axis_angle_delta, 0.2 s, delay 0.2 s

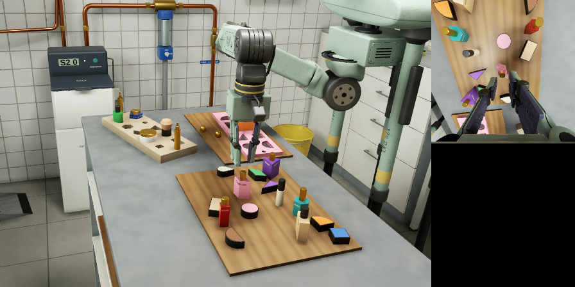R 659 286 115, 0 0 -100, 99 -12 0, 23. Base. Camera 1038 1103 545, -32 -85 -41, -94 33 5

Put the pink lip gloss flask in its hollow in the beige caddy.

position: -0.2 0.3 -1.1; rotation: 0.99 -0.14 -0.04 0.3
base: 0.0 0.0 0.0
